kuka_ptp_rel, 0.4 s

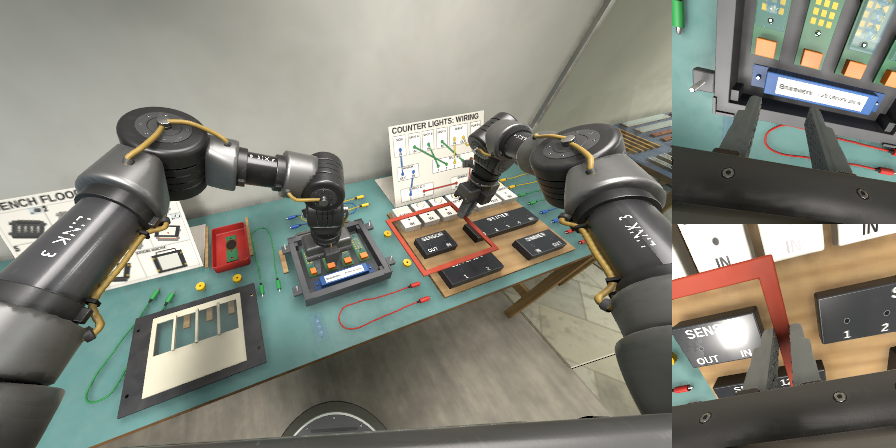R joints 92 23 -133 35 -64 35 -88, 665 -444 974, 0 0 -100, 30 -95 0, 13. L joints 95 -2 -111 89 -69 5 18, 490 0 974, 1 0 -100, 30 -96 0, 43. Torso joints 837. Base. Camera 129 -4 1532, 67 -3 -74, -5 -100 0

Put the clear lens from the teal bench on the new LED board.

R: PTP_REL {A1 0.11, A2 0.06, A3 0.03, A4 0.12, A5 -0.08, A6 -0.04, A7 -0.02}
R: GRIP(0.0)
L: PTP_REL {A1 -0.77, A2 2.53, A3 1.73, A4 20.31, A5 -1.85, A6 -7.55, A7 16.62}
L: GRIP(47.1)
SET_torso({t1 -0.9})
